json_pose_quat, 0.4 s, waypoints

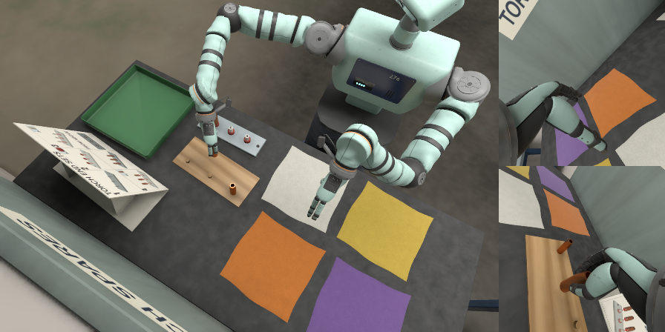R 493 -406 131, 0 0 -100, 84 54 1, 17, tips 13 25 104, 18 54 105, 3 55 105. L 552 -19 267, 0 0 -100, -100 0 0, 81, tips 13 10 103, 18 -89 104, 3 -89 105. Base. Camera 874 -79 1028, -38 -19 -91, -47 88 2
{"right": {"position": [0.493, -0.406, 0.131], "rotation": [0.001, 0.477, 0.879, 0.003], "gripper": 0.017, "thumb": [0.013, 0.025, 0.104], "index": [0.018, 0.054, 0.105], "middle": [0.003, 0.055, 0.105]}, "left": {"position": [0.552, -0.019, 0.267], "rotation": [0.000, 0.707, -0.707, -0.001], "gripper": 0.081, "thumb": [0.013, 0.010, 0.103], "index": [0.018, -0.089, 0.104], "middle": [0.003, -0.089, 0.105]}, "base": [0.000, 0.000, 0.000]}

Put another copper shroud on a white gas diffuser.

{"right": {"position": [0.345, -0.423, 0.126], "rotation": [0.002, 0.515, 0.857, 0.009], "gripper": 0.002, "thumb": [0.014, 0.039, 0.100], "index": [0.017, 0.044, 0.102], "middle": [0.004, 0.051, 0.103]}, "left": {"position": [0.551, -0.019, 0.267]}}
